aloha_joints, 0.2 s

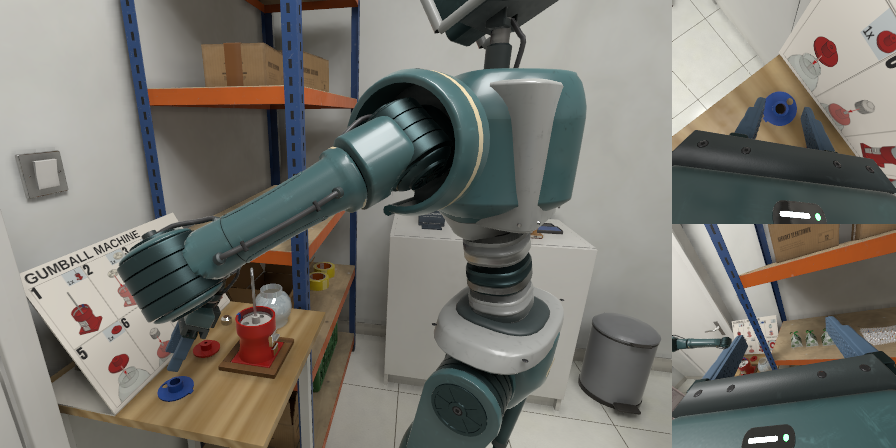R joints 14 33 53 135 -79 89 -10, 345 -318 524, 75 66 -7, 66 -75 -1, 110. L joints 43 58 -71 100 -146 84 117, 437 404 79, 18 46 -87, 94 -35 1, 51. Torso joints 492. Base. Camera -193 625 526, 64 -71 -30, -74 -67 0
[0.745, 1.017, -1.245, 1.739, -2.544, 1.470, 2.041, 0.46, 0.252, 0.584, 0.929, 2.359, -1.375, 1.554, -0.174, 1.00, 0.492, 0.000, 0.000, 0.000]

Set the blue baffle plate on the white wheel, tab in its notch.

[0.745, 1.016, -1.242, 1.736, -2.542, 1.473, 2.047, 0.46, 0.252, 0.584, 0.929, 2.359, -1.375, 1.554, -0.174, 1.00, 0.492, 0.000, 0.000, 0.000]
